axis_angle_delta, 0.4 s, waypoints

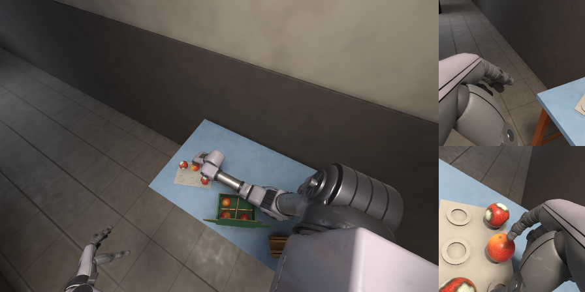R 485 -335 115, -2 5 -100, 99 -15 -3, 45, tips 15 5 124, 24 87 126, 5 44 74, -11 40 66, -27 38 59. L 523 128 298, -8 -58 -81, -99 12 1, 96, tips 15 12 123, 26 -105 124, 5 -106 125, -16 -106 122, -40 -102 103. Base. Head -60 58. Camera 195 -59 980, 27 -45 -85, -86 -51 0

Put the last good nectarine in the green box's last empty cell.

right position: 6.2 -1.5 -0.2; rotation: -0.25 -0.06 -0.97 11.1; gripper: 4.5; thumb: 0.0 0.0 0.0; index: 0.0 0.0 0.0; middle: 0.0 0.0 -0.1; ring: 0.0 0.0 0.0; little: 0.0 0.0 0.0
left position: 0.0 0.0 0.0; rotation: -0.70 0.37 -0.62 0.1; thumb: 0.0 0.0 0.0; index: 0.0 0.0 0.0; middle: 0.0 0.0 0.0
base: 0.0 0.0 0.0
